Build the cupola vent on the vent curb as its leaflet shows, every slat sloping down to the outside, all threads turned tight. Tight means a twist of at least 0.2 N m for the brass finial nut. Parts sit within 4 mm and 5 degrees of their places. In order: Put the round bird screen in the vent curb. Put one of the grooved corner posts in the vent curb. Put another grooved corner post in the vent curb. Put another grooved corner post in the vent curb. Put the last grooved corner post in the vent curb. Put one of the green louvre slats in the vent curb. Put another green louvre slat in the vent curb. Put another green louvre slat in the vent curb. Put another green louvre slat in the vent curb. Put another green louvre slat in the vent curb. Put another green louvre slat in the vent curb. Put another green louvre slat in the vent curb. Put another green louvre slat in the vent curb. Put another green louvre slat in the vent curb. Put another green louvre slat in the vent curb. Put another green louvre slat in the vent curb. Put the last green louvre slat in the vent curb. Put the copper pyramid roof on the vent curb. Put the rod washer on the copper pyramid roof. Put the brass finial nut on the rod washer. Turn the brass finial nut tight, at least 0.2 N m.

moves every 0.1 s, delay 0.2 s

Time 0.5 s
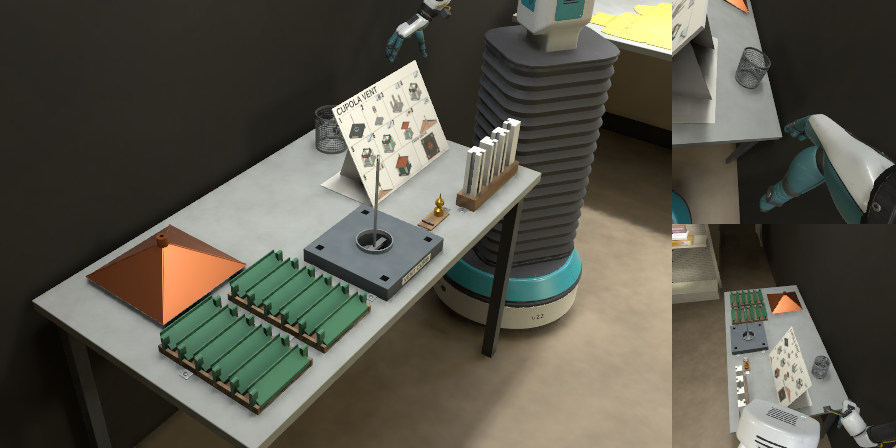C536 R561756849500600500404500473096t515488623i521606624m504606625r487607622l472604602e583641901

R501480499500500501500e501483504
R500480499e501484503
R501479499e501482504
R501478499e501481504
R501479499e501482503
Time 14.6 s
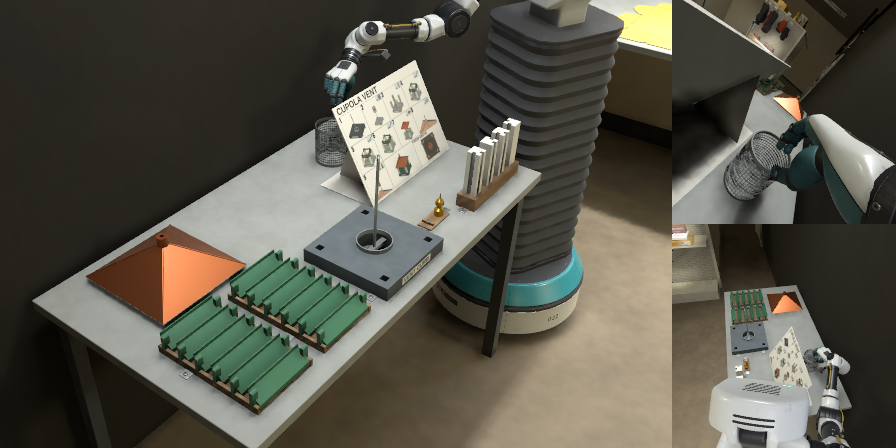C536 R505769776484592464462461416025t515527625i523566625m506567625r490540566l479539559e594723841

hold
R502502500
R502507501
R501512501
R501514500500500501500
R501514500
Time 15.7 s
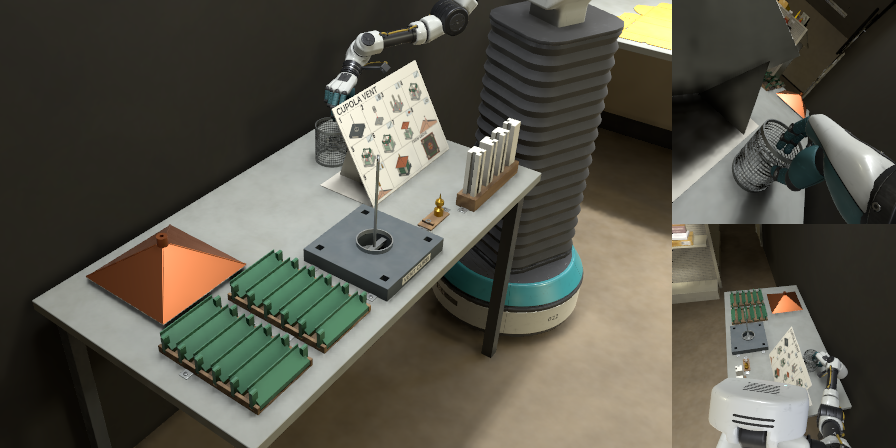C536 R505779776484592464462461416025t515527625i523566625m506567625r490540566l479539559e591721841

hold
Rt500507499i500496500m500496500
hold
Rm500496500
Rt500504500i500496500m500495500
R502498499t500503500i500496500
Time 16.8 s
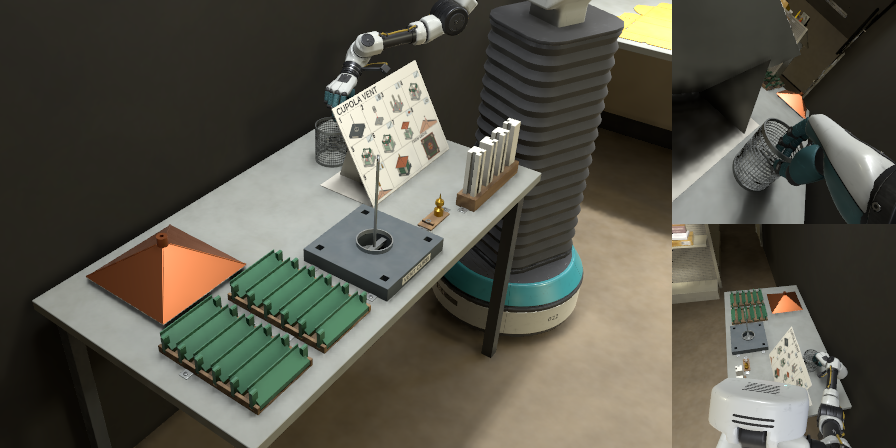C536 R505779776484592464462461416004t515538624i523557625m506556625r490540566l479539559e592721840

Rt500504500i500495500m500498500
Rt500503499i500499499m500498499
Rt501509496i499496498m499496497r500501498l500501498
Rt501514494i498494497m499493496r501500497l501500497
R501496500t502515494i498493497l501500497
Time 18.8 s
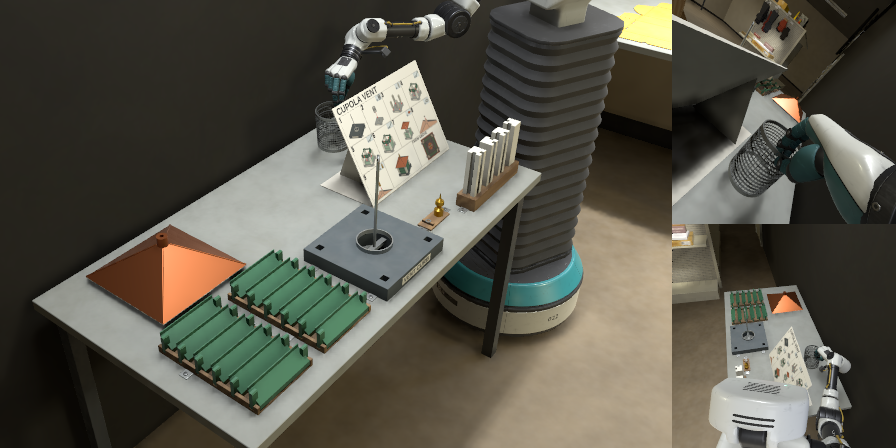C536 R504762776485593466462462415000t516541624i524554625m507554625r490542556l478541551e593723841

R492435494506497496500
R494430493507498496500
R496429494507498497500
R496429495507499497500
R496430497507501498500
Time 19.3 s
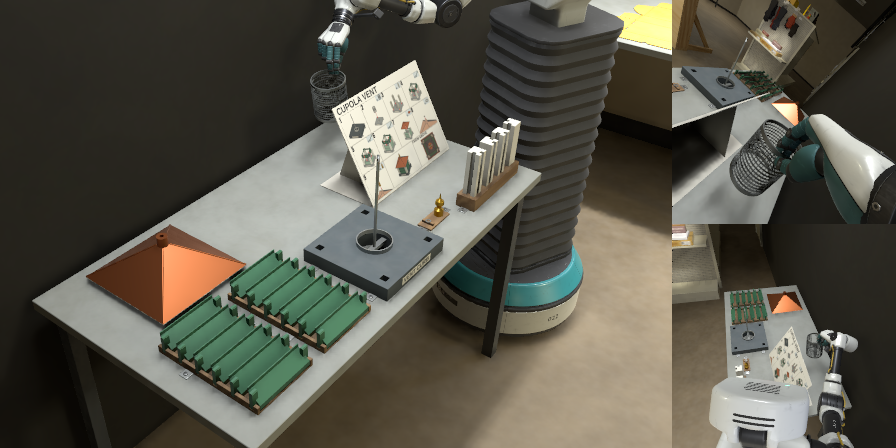C536 R500734774492596474464473411000t516541624i524554625m507554625r490543556l478542551e585713835

R497429498507502499500
R498431498505503501500
R498437498503504502500
R499451499502503502500
R501467500501502502500
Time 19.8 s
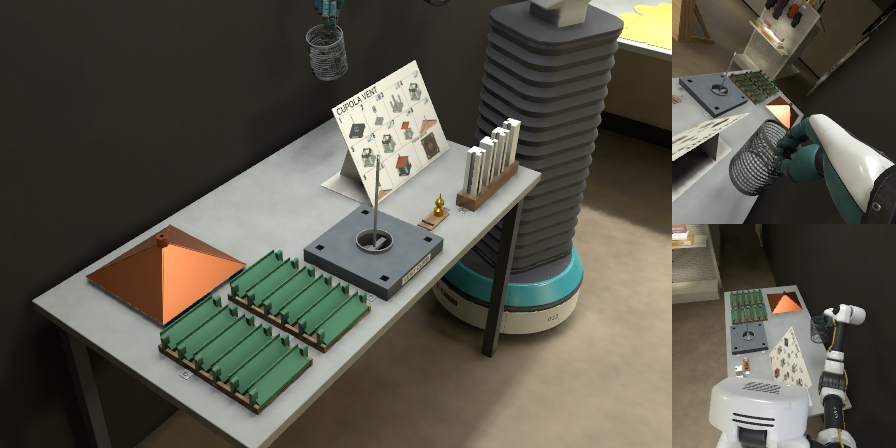C536 R498700773493599484461483409000t516541624i524554625m507554625r490543556l478542551e576693827

R501483500
R501493499
hold
hold
hold
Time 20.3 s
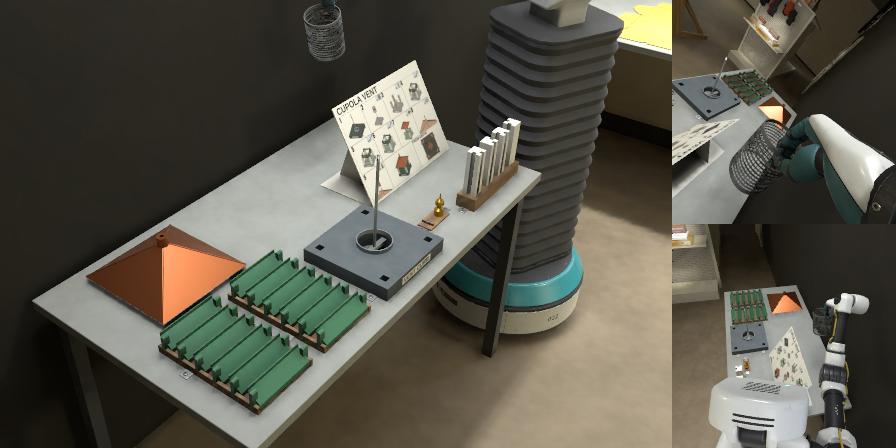C536 R497688773490599486459483410000t516541624i524554625m507553625r490543556l478542551e574684824

hold
hold
B497504499
B493510498
B488517496
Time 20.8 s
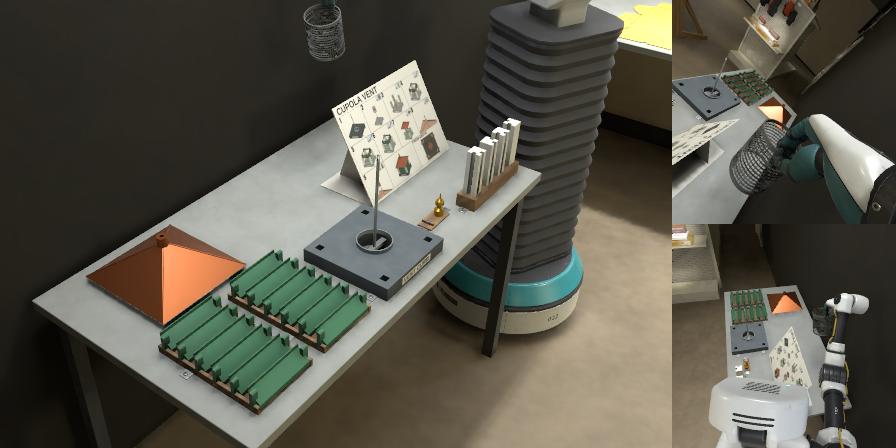C536 R497689773491599486459483410000t516541624i524554625m507553625r490543556l478542551e575684824

B483524495
B478531494
B474536492
B472539491
B469543491
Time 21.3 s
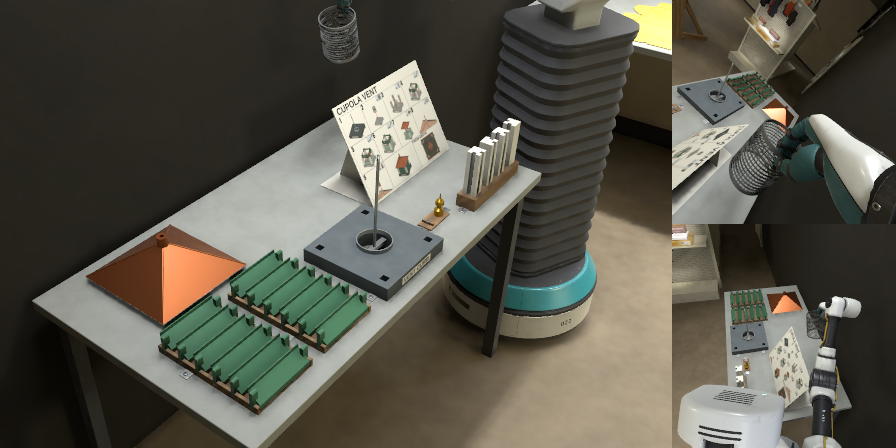C536 R512688768490599486458483411000t516541624i524554625m507553625r490543556l478542551e590685818

B468545490
B467547490
Rt502513495m498491495 B467546490
B468545490
B470543491
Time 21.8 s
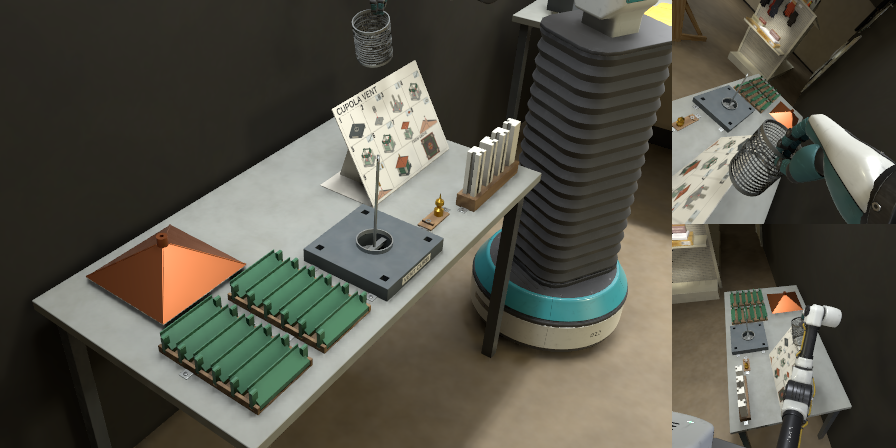C536 R536688761490599487454483413000t516541624i524554625m507553625r490543556l478542551e616684807

B473539492
B476534493
B479529494
B484522495
B489515496
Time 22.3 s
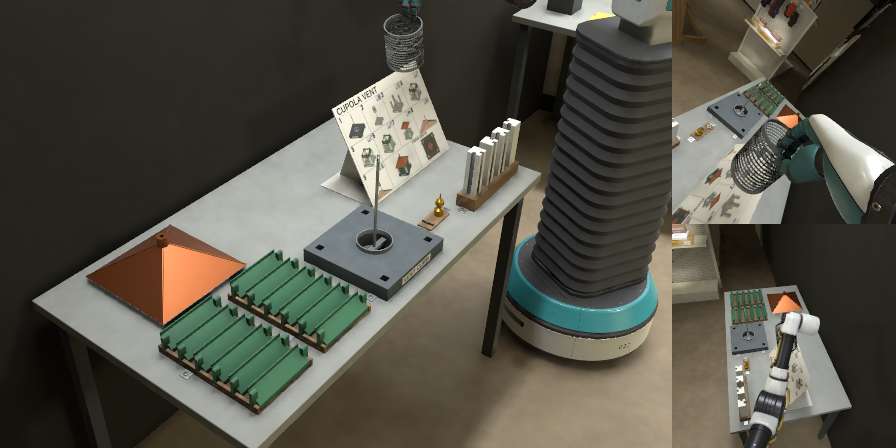C536 R554688754489599487452483414000t516541624i524554625m506553625r490543556l478542551e633684800

B495507498
B499505499
R499499502500500500500 B503512497
B505525494
B508537491
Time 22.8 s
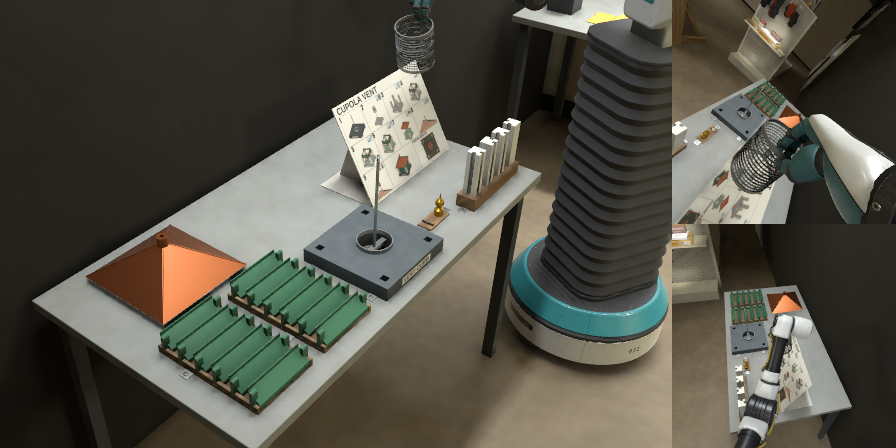C536 R560688752489599487451483414000t516541624i524554625m506553625r490543556l478542551e641684796

R507496489 B510547489
B511555487
Rm500492496 B512561485
B513564484
B513563484
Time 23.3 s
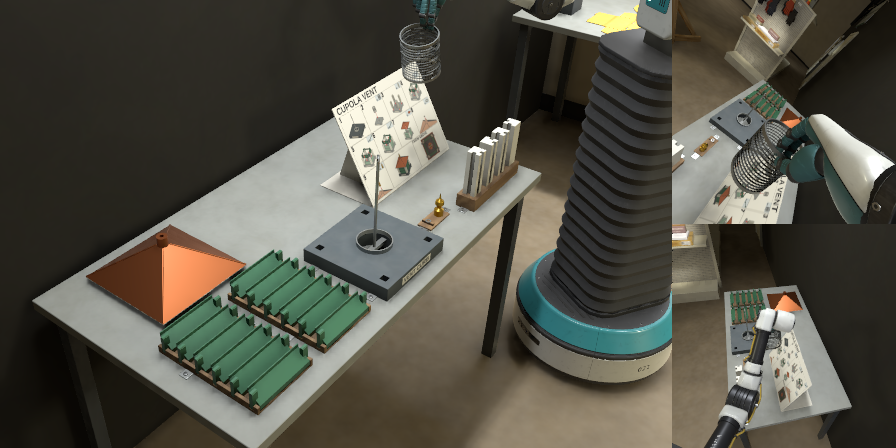C536 R564688732488599488447484417000t516541624i524554625m506553625r490543556l478542551e647684771

B513560485
B512555486
B510549488
B508539491
B505527494
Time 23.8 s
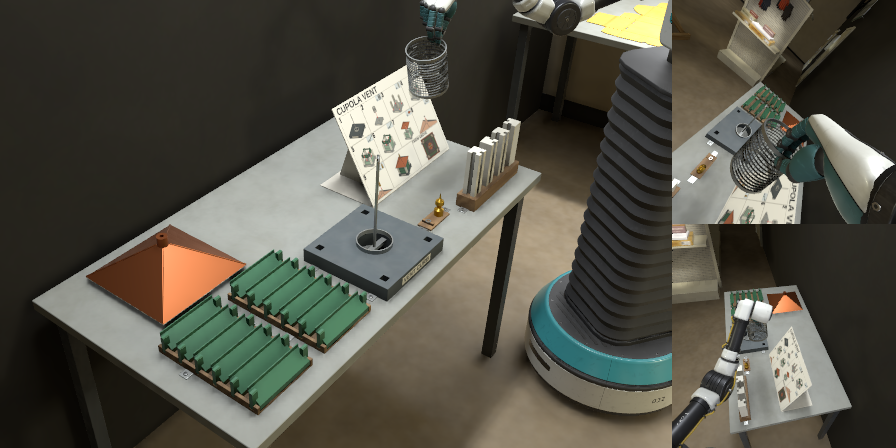C536 R566688712488599489443484419000t516541624i524554625m507553625r490543556l478542551e650684751

B503515496
B503507498
B507509498
B515517497
B523528495
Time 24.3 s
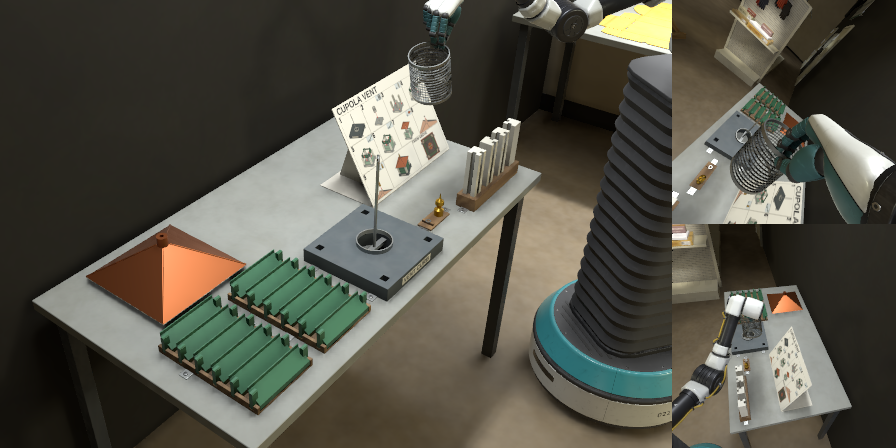C536 R566688705488599488442483421000t516541624i524554625m507553625r490543556l478542551e651685738

B530537494
B536544493
B540548492
B541551491
B540549491
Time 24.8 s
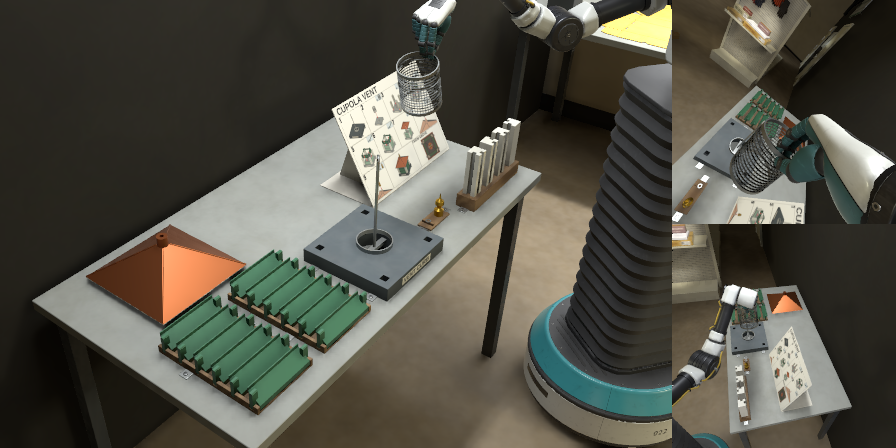C536 R555688683487599489440484422000t516541624i524554625m507553625r490543556l478542551e642684715

B540548492
B536543493
B531538493
B526531494
B518522496
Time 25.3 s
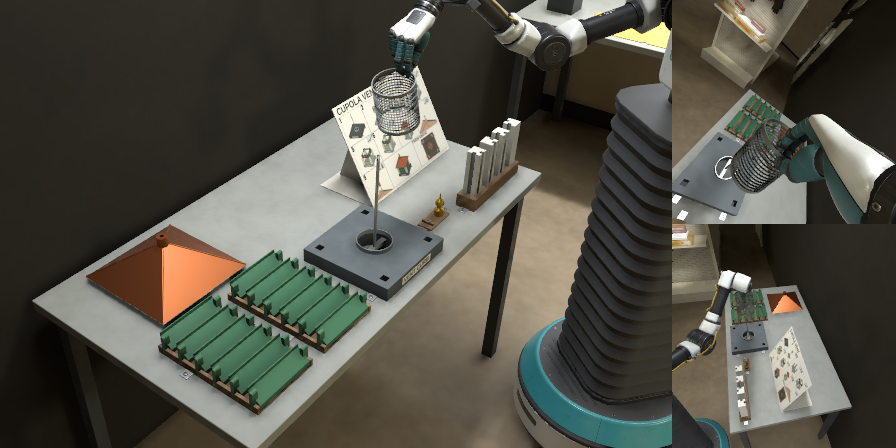C536 R542689663487599489438484424000t516541624i524554625m507553625r490543556l478542551e631685695

Rt501512496 B510512498
hold
hold
hold
hold
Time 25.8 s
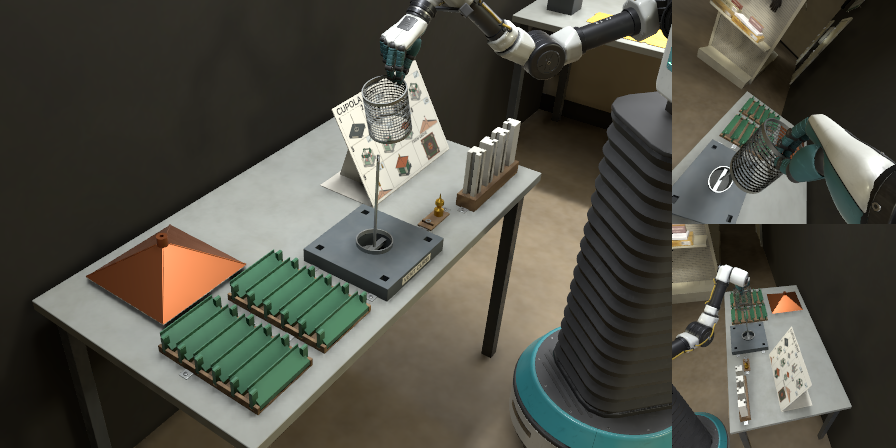C536 R538688656487599489437483424000t516541624i524554625m507553625r490543556l478542551e625685685

hold
hold
hold
hold
hold
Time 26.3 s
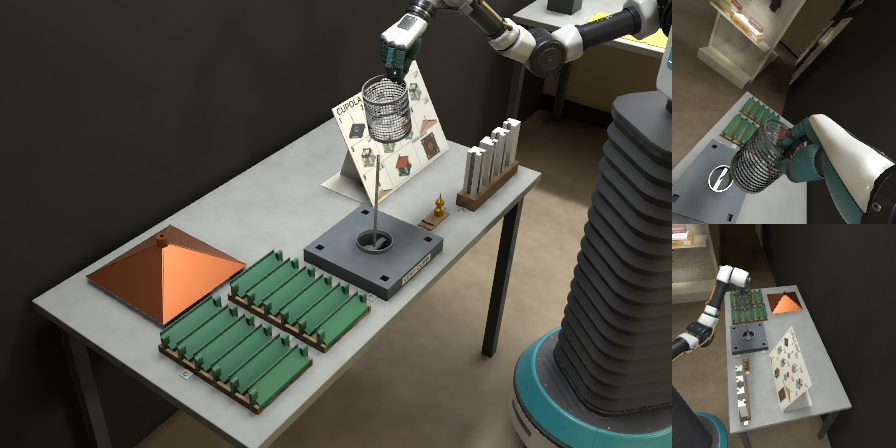C536 R537688655487599490437484424000t516541624i524554625m507553625r490543556l478542551e625684684

hold
R502499497497503503500
R502503493494506506500
R504513489490510511500
R506523488486513515500
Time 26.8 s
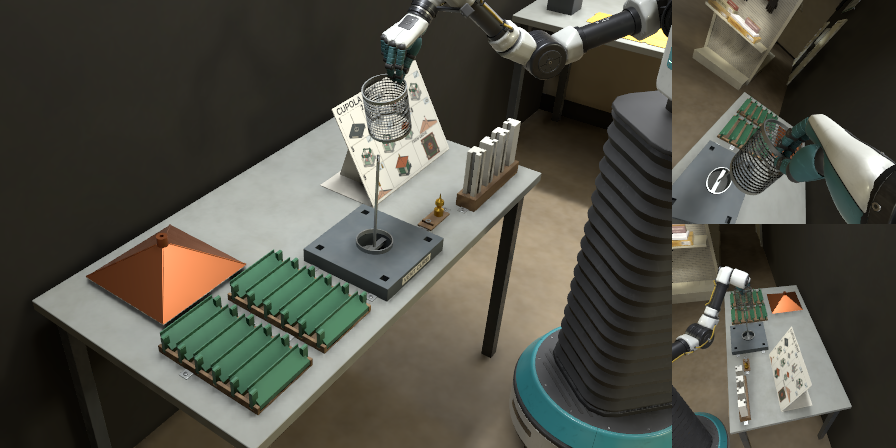C536 R538689655483597486435478428000t516541624i524554625m507553625r490543556l478542551e627689684

R508536490486512514500
R508544493489509511500
R505549496494505506500
R502550498
R501550499499500501500
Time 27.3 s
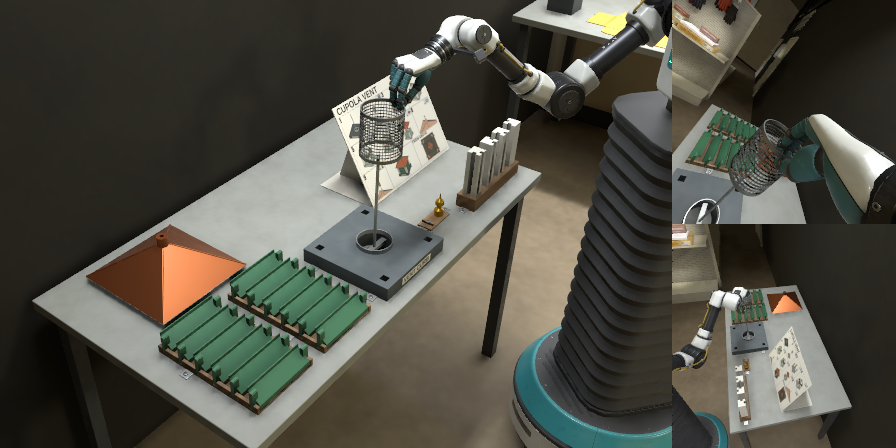C536 R539708650461588473430452446000t516541624i524554625m507553625r490543556l478542551e643715682

R501550499
R502550499
R502549499
R502549500
R501548500
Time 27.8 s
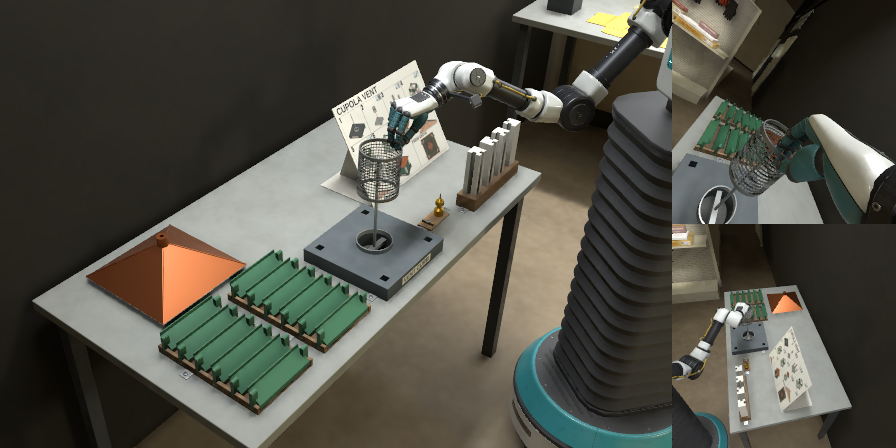C536 R539735650460587472431451447000t516541624i524554625m507553625r490543556l478542551e651723685

R501546500
R501541499
R501532499
R502523499
R502514499
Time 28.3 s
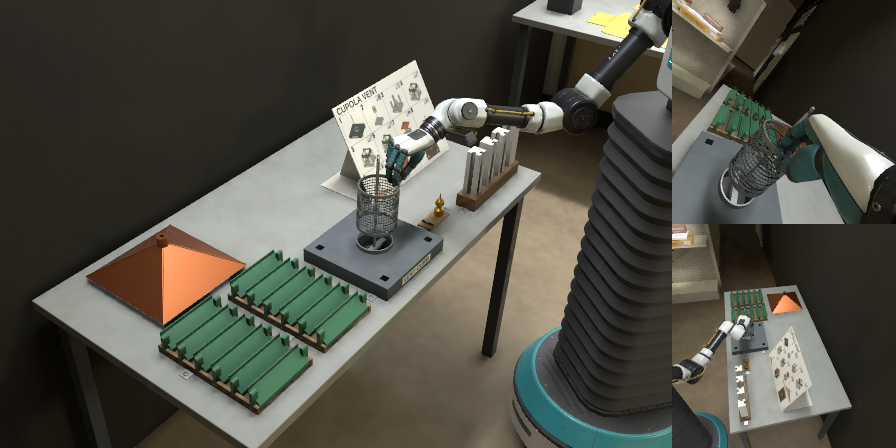C536 R539758650460587472431451447000t516541624i524554625m507553625r490543556l478542551e653725687

R502508499
R501502499
R501500500
hold
hold
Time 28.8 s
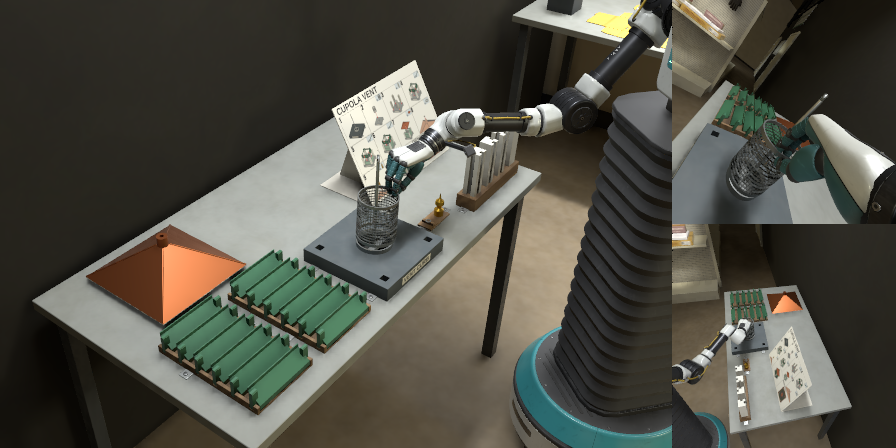C536 R539763650460587472431451447000t516541624i524554625m507553625r490543556l478542551e653725687

hold
R500499498501500500500
R499501498502500499500
R499503499
R499505500
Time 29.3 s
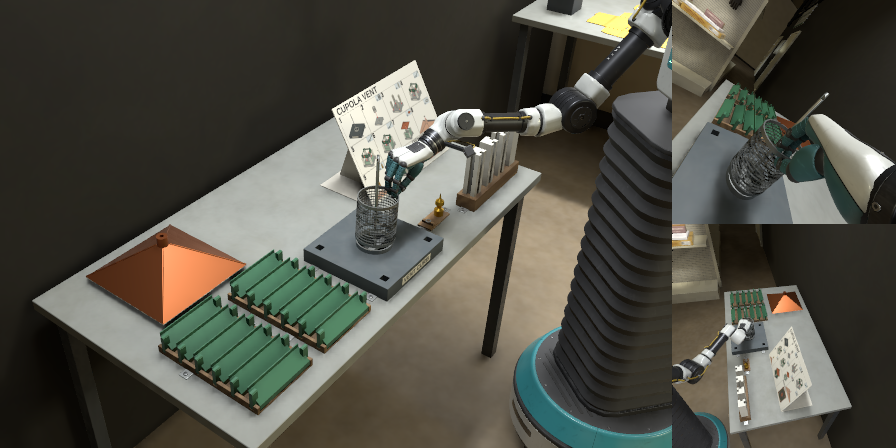C536 R539764650460588473431452446000t516541624i524554625m507553625r490543556l478542551e652724687

R500506500
R501506499
R502505499
R501503499
R501501499
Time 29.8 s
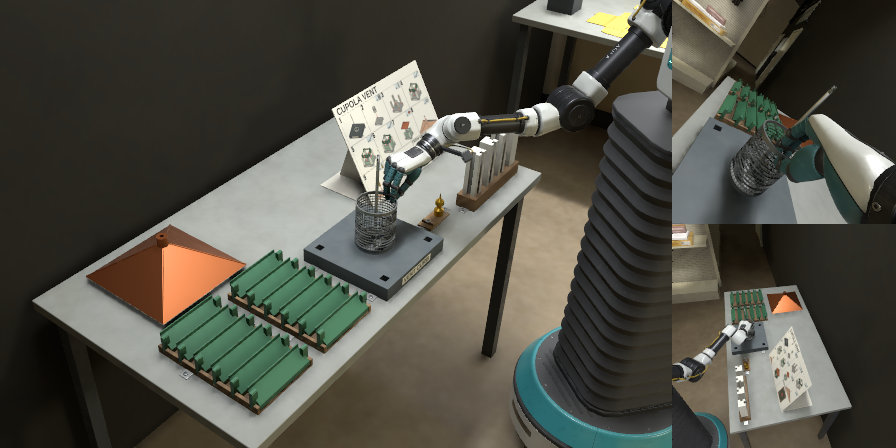C536 R538768650461588474430453446000t516541624i524554625m507553625r490543556l478542551e651723687

R501500499
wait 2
Rt500510496i499495498m499494496
Rt500503499i500498499m500498499
Rt500499500i500501500m500501500
Rt500497500i500503500m500503500
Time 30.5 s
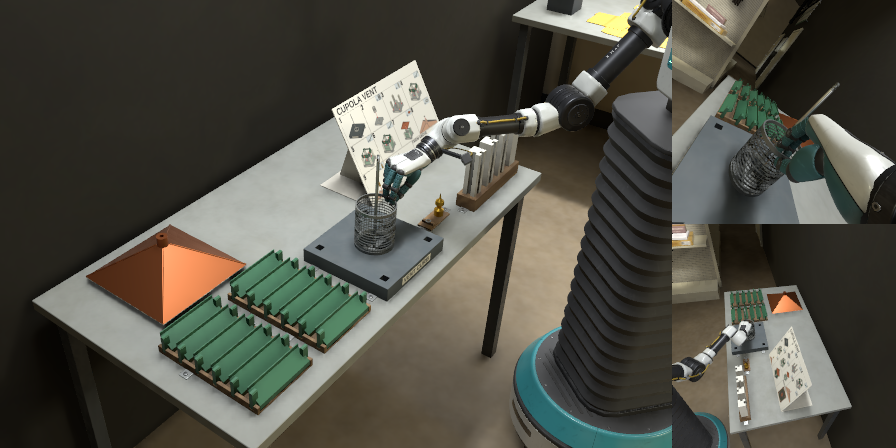C536 R538769650461588474430453446000t516541624i524554625m507554625r490543556l478542551e650723687

Rt500495500i500505500m500505500
Rt500487500i500512500m500513500r500498504l500498503
Ri500510500m500511500r500499504l500499503
Rt499492500i500506500m499507500r500498507l501498506
Rr500500504l501499503
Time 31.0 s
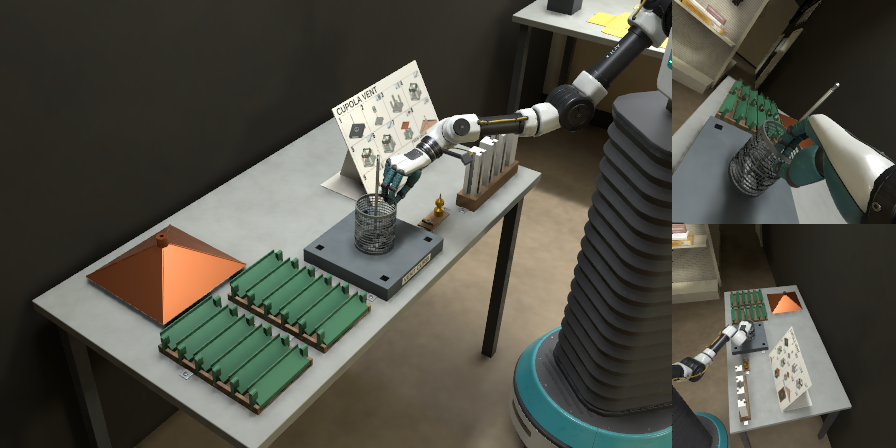C536 R538769650461588474430453446021t516530624i524565625m507565625r490542558l478541553e650723687

hold
R501497500r500500502l500500502
R502492500r500500502
R502485500r500500502
R504476501r500500502l500500502
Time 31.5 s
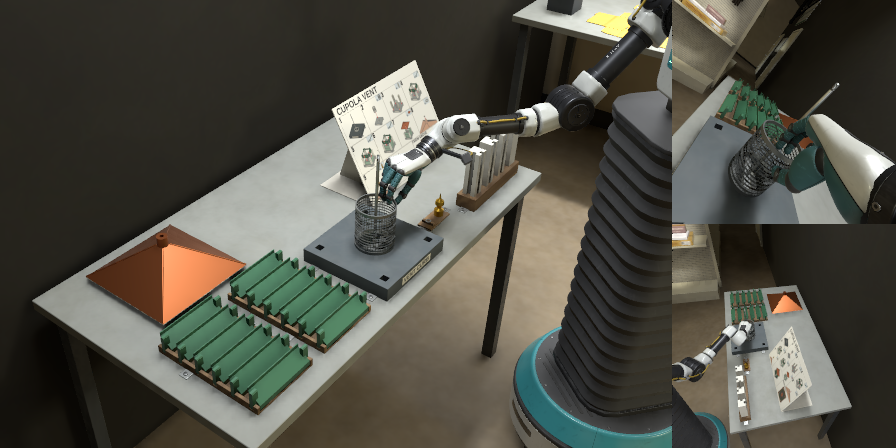C536 R538769650461588474430453446025t515527624i524566625m506567625r490541563l478540557e650723687

R507471503
R511474506r500499501
R512482507r500499501l501499501
R508491505
R503496501
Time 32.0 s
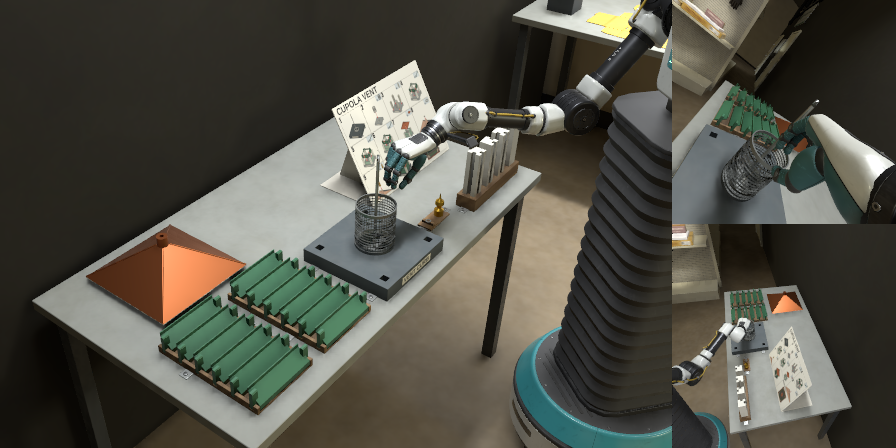C536 R542757653461588474430453446025t515527624i524566625m506567625r490540566l478539559e655727688

hold
hold
hold
R507498505502499497500t500488500i500513500m500512500
R513497512503497495500
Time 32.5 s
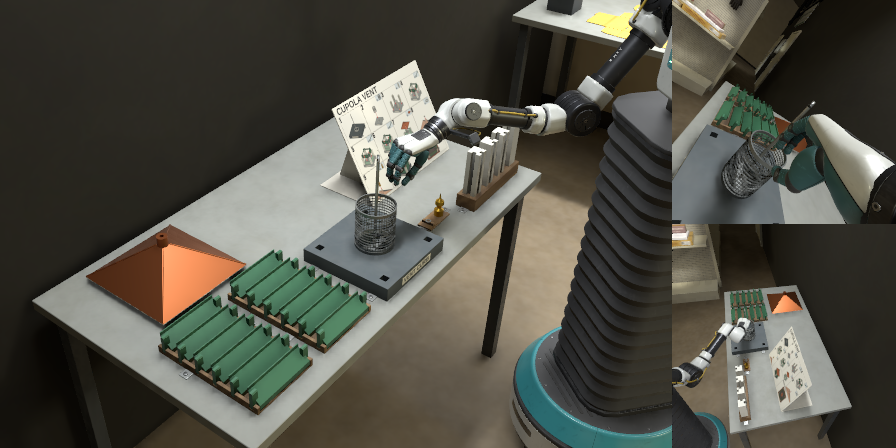C536 R542757653461588474430453446025t515527624i524566625m506567625r490540566l479539560e656727688

R523497523505495492500
R531496532507494490500
R538495538507493488500
R542493540507493488500
R544493540507494490500
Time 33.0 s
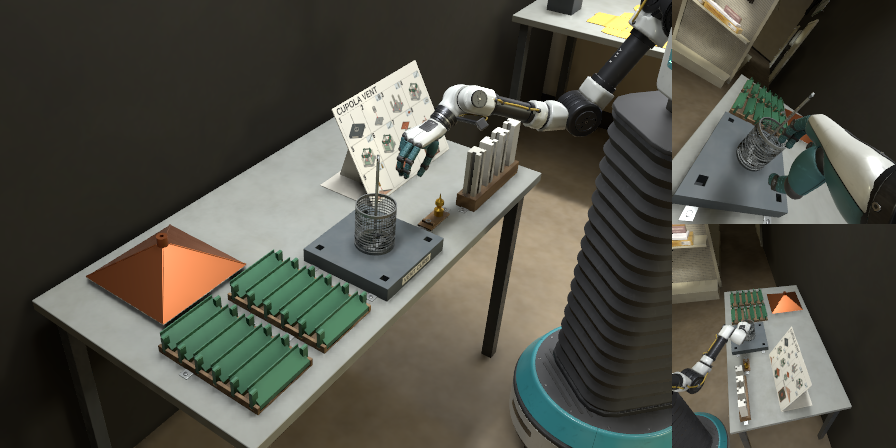C536 R555756666476595479429469437049t515515624i524579625m506579625r490540566l479539560e660731698

R545492539507494491500
R547492539506494492500
R547490539506494494500
R547490538507494494500
R546490535507494494500
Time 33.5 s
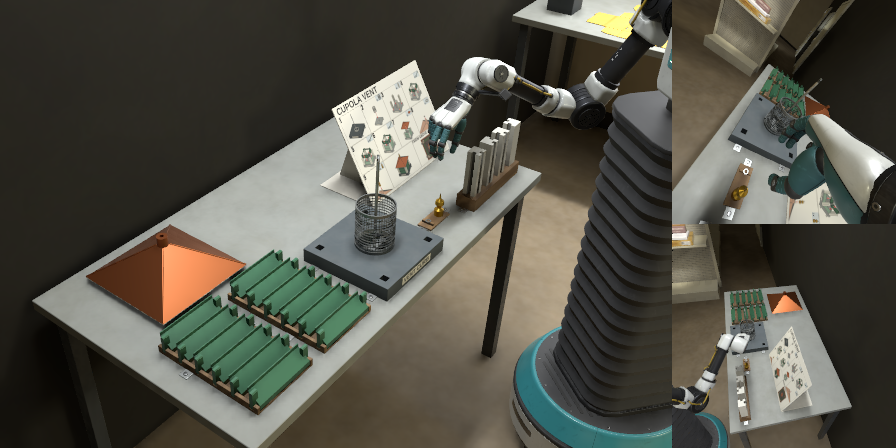C536 R576753685491599488432485428049t515515624i524579625m506579625r490540566l479539560e668735714

R542494530507494495500
R535500524506495496500
R523507515504497497500
R512512508502498498500
R504511502
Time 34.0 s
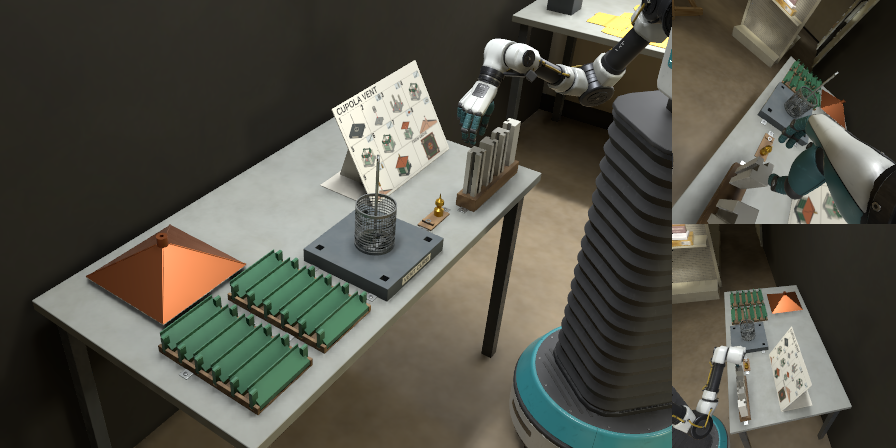C536 R597751702498600499439498421049t515515624i524579625m506579625r490540566l479539560e681732741

R501508500
R500504499
R500502499
hold
hold
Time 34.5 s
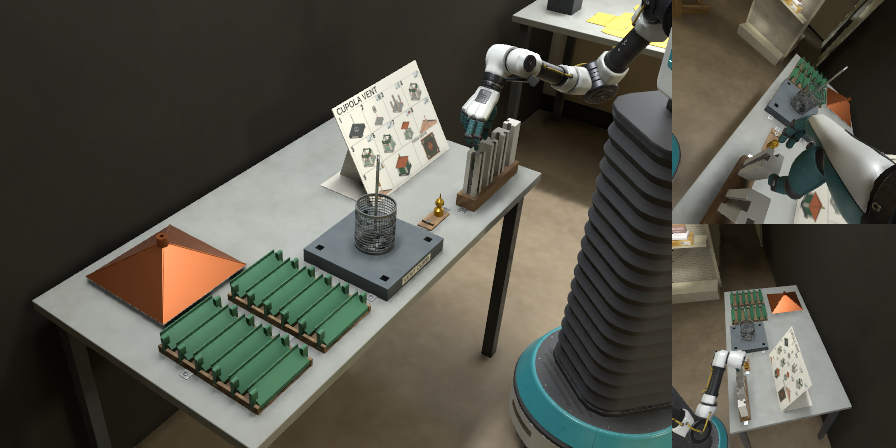C536 R599756703500600500440500420049t515515624i524579625m506579625r490540566l479539560e685731744

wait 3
R499499498
hold
R500499498
hold
hold
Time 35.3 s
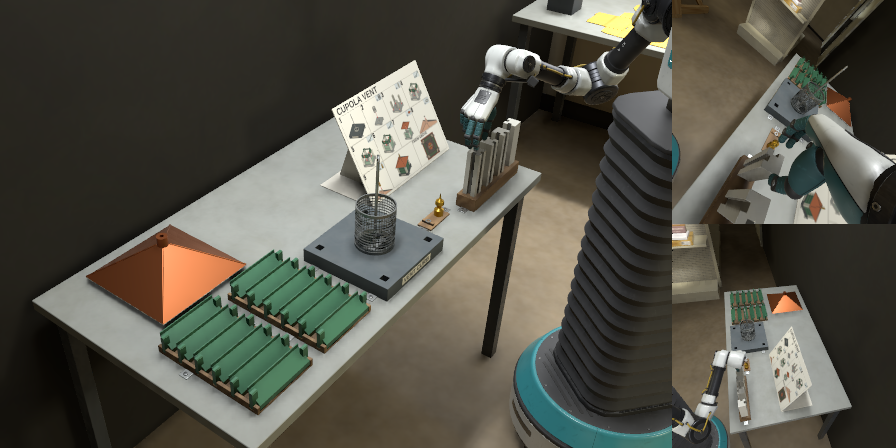C536 R598756703500600500440500420049t515515624i524579625m506579625r490540566l479539560e685731743

hold
R500504499
R499510499501501499500
R499515499
R499517499
R501515499
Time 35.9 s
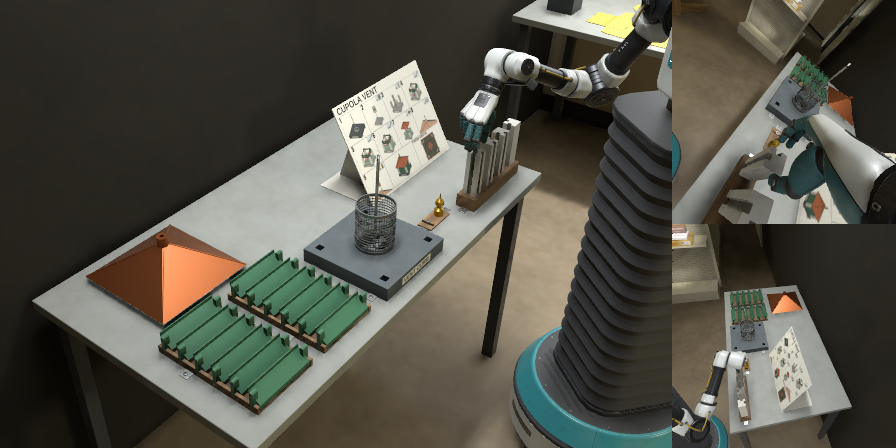C536 R598760703500600501439501421049t515515624i524579625m506579625r490540566l479539560e685733740

R501510499
hold
R500501499
hold
hold
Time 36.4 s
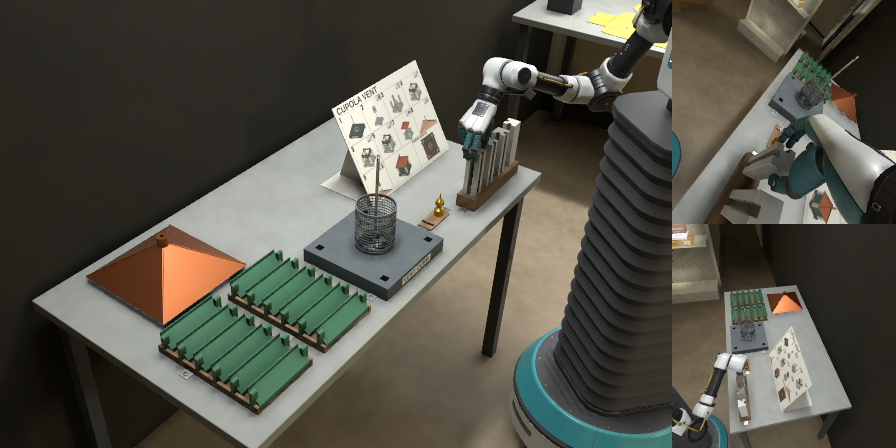C536 R598765703500600501439501421049t515515624i524579625m506579625r490540566l479539560e687734738

hold
Rt500506500i500495500m500495500
hold
Rm500495500
Rt500504500i500496500m500495500
Ri500496500m500495500
Rt500503500i500496500m500495500
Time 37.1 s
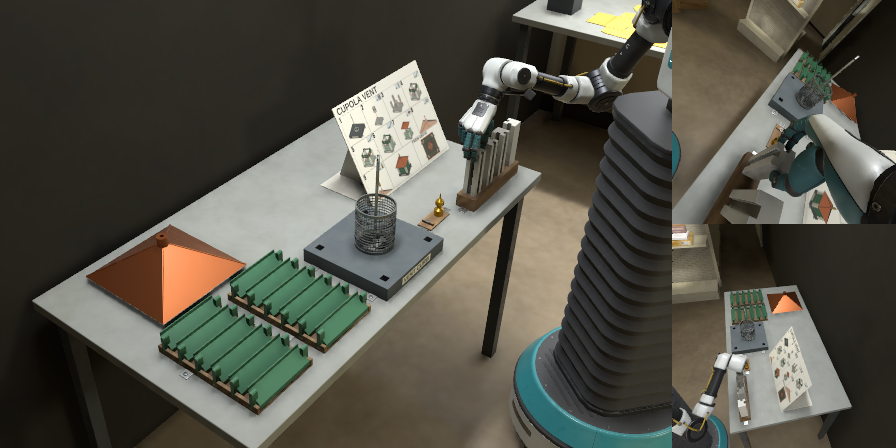C536 R598765703500600501439501421039t515520624i524574625m506574625r490540566l479539560e687734738

Rt500498500i500496500m500500499
Rt500501500i499500500m500499499
Rt501509499i499498500m500496499r500500499l500501499
Rt502518497i499495499m500492498r500500497l500500497
Rt502521495i499491498m500490497l501500497
Rm500489497r500500497l501500497
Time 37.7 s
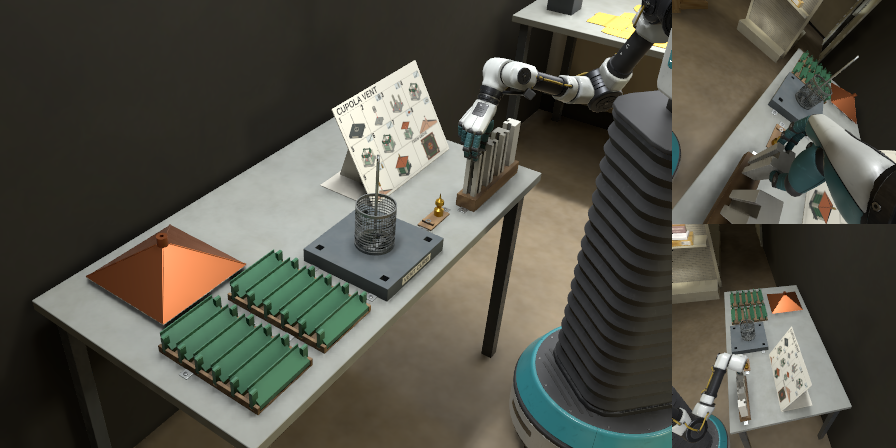C536 R598765703500600501439501421035t515521624i523571625m506571625r490540566l479539559e687734738

R501497499t501519495i499489497m500488496r500500497l501501497
R501493499
R500486498i499490498r500500497l500500498
R500478498t501520495r500500497l500500498
R500474499
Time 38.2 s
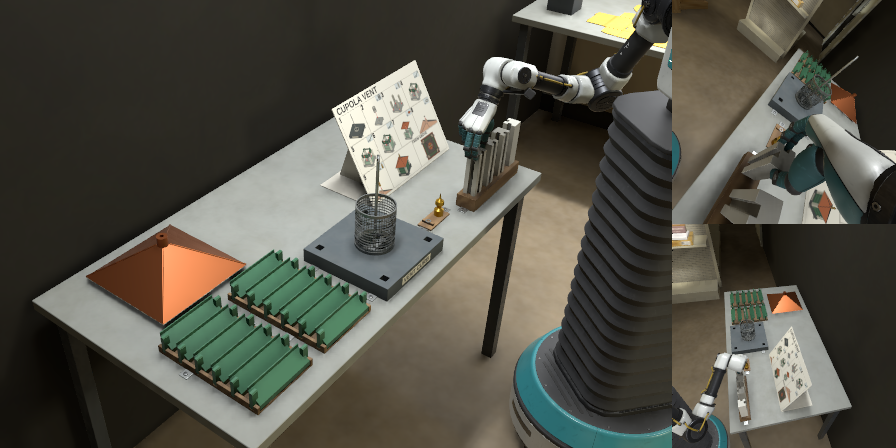C536 R598764703500600501439501421033t515522624i524570625m507570625r490540561l479540555e686734739

R500476499r500501497l500501498
R500484499
R500492499
R501497499r499501499l500501499
hold
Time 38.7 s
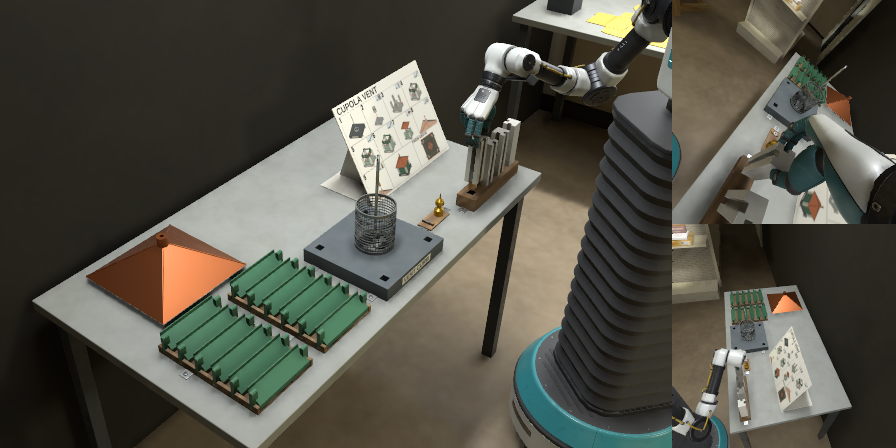C536 R598754703500600501439501421033t515522624i524570625m507570625r490541557l479540552e683731742

hold
R494497499r500502499
R486494501501499501500
R474491502502498502500
R464490503503498503500
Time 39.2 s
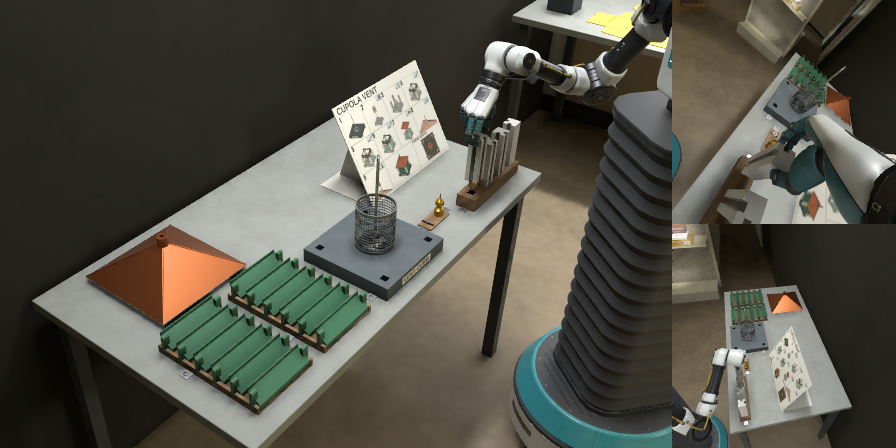C536 R597754703500600501439501421033t515522624i524570625m507570625r490542556l478541551e681731741

R459489503503498503500
R461489503503498503500
R470491502503498502500
R480493502
R491496500
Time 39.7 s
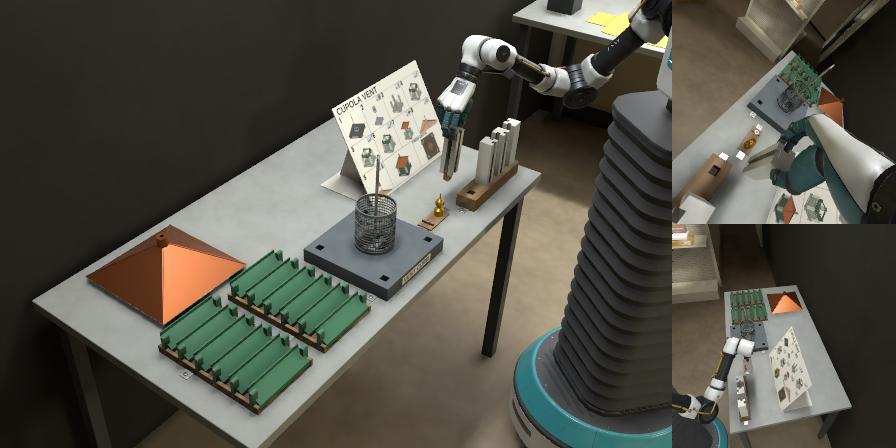C536 R578749705496600505442502418033t515522624i524570625m507570625r490543556l478541551e664729731

R498497500
hold
hold
hold
hold
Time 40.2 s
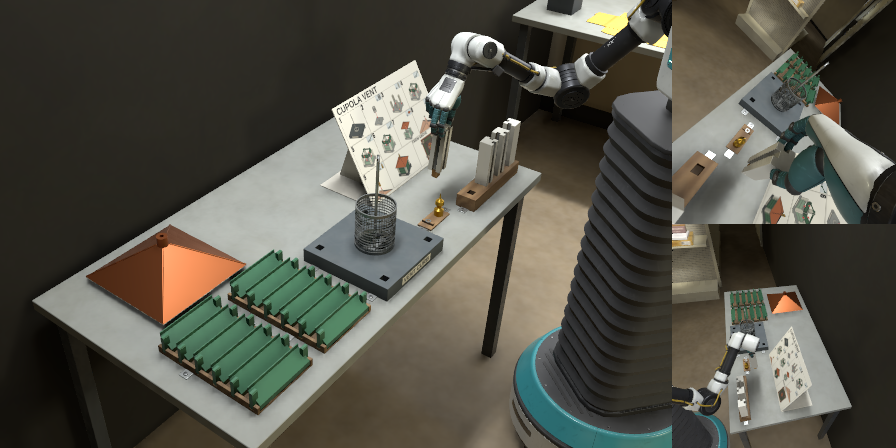C536 R574749706496600506443503418033t515522624i524570625m507570625r490543556l478541551e661728730

hold
R502498499
hold
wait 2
B502502499
B508506496
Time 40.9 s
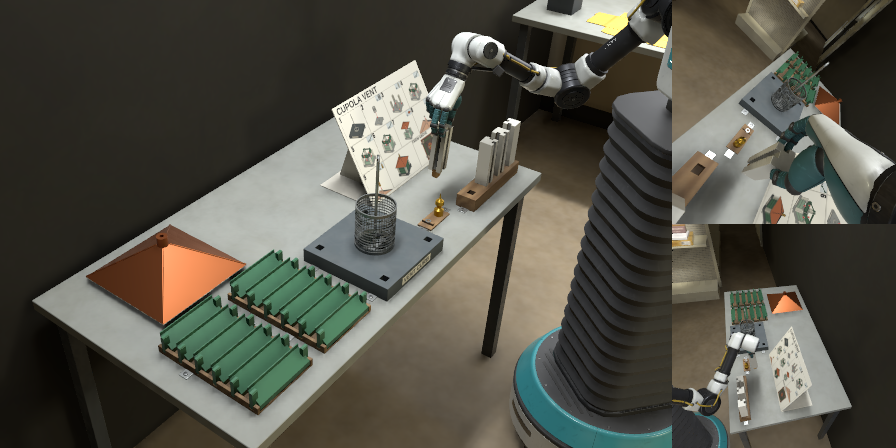C536 R574749706496600506443503418033t515522624i524570625m507570625r490543556l478541551e662728730

B517512492
B526518487
B533523483
B539527481
R499499499 B544531479
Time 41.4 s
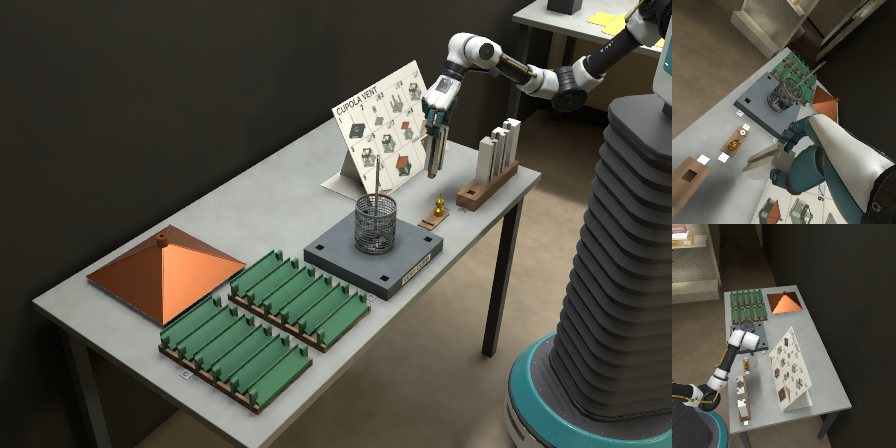C536 R568748702495600506440502420033t515522624i524570625m507570625r490543556l478541551e655728722

B546532477
B547532476
B544531478
B541529480
B536525482
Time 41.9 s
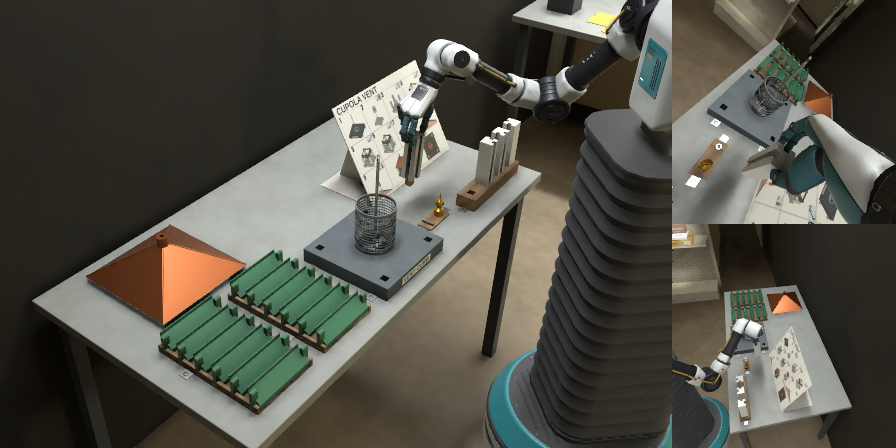C536 R551749692496600507433503425033t515522624i524570625m507570625r490543556l478541551e641728706

B530520485
B521515489
B513509494
Ri500491498m499488496
hold
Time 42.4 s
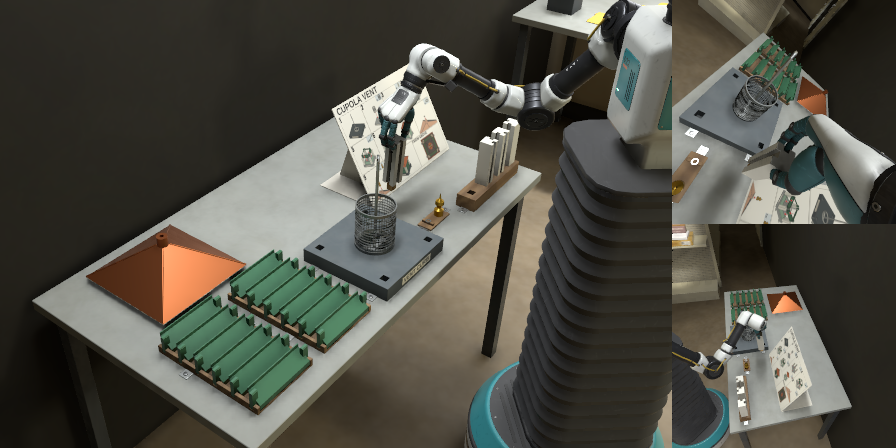C536 R541749688497600507430503429033t515522624i524570625m507570625r490543556l478541551e632728698

hold
hold
hold
hold
hold
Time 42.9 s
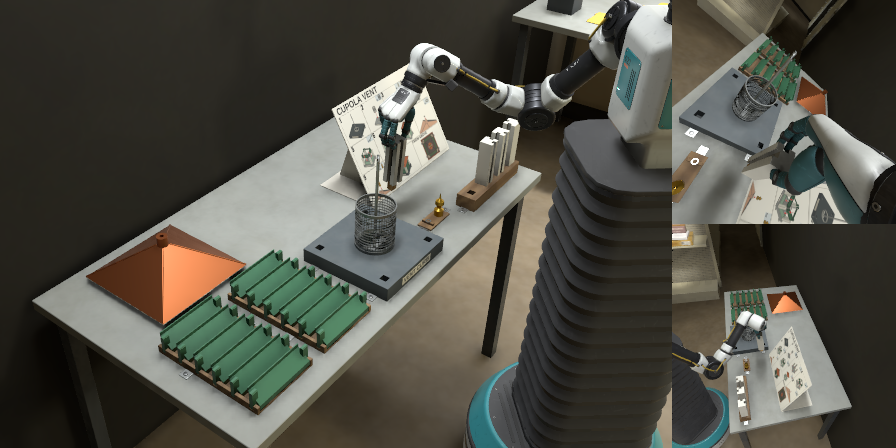C536 R541748689497600507430502429033t515522624i525570625m507570625r490543556l478541551e631728698

hold
hold
hold
R494498496500499500500
R486498492499497499500
